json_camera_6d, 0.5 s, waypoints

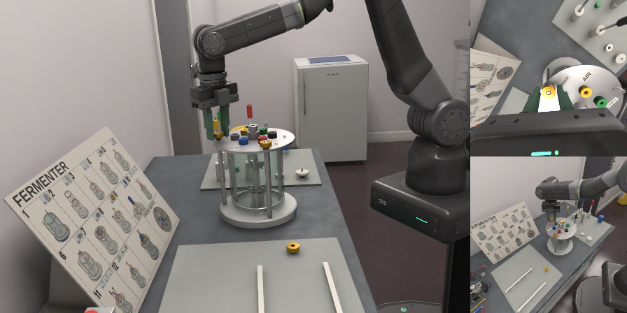R -43 -58 1079, 8 94 33, 81 -25 53, 33. Base. Camera 512, -8 -94 -32
{"arm": {"position": [-0.043, -0.058, 1.079], "rotation": [-0.579, -0.225, 0.784, 0.812, -0.250, 0.528], "gripper": 0.033}, "base": [0.000, 0.000, 0.000]}

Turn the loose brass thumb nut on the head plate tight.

{"arm": {"position": [-0.043, -0.059, 1.078], "rotation": [-0.987, 0.119, -0.112, -0.144, -0.312, 0.939], "gripper": 0.033}, "base": [0.000, 0.000, 0.000]}
